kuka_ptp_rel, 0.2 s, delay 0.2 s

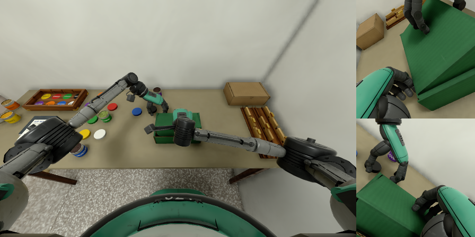R joints 46 29 -76 122 1 -92 78, 412 0 894, 18 0 -98, 98 1 18, 54, tips 15 11 124, 21 78 125, 4 81 125, -13 76 122, -27 77 109. L joints 54 26 -51 62 86 -77 -63, 525 112 836, -13 1 -99, -8 100 2, 50, tips 15 -14 124, 21 -79 125, 4 -79 125, -13 -80 121, -28 -82 109. Torso joints 299. Base. Head 0 49. Camera 107 0 1346, 60 0 -80, 0 -100 0

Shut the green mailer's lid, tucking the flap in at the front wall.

R: PTP_REL {A1 -0.04, A2 0.02, A3 -0.03, A4 0.08, A5 -0.06, A6 -0.05, A7 0.03}
R: GRIP(41.0)
R: SET_thumb({thumb_x -0.6, thumb_y 3.5, thumb_z -0.7})
R: SET_index({index_x 0.2, index_y -2.5, index_z 0.1})
R: SET_ring({ring_x 0.0, ring_y -1.0, ring_z 0.1})
